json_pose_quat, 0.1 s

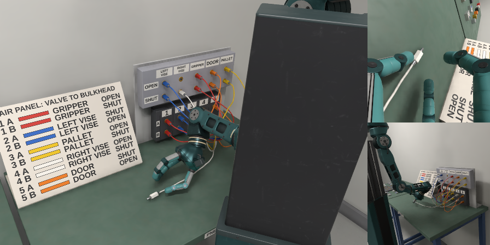R 93 337 51, -65 56 -51, 32 81 49, 54, tips 0 -35 153, 30 17 152, -31 18 153. Base. Camera -675 63 739, 83 23 -50, 29 -96 5
{"arm": {"position": [0.093, 0.337, 0.051], "rotation": [0.390, -0.049, -0.868, -0.303], "gripper": 0.054, "thumb": [0.000, -0.035, 0.153], "index": [0.030, 0.017, 0.152], "middle": [-0.031, 0.018, 0.153]}, "base": [0.000, 0.000, 0.000]}

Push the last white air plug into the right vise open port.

{"arm": {"position": [0.092, 0.337, 0.050], "rotation": [0.388, -0.050, -0.869, -0.303], "gripper": 0.050, "thumb": [0.000, -0.032, 0.153], "index": [0.028, 0.016, 0.152], "middle": [-0.028, 0.016, 0.153]}}
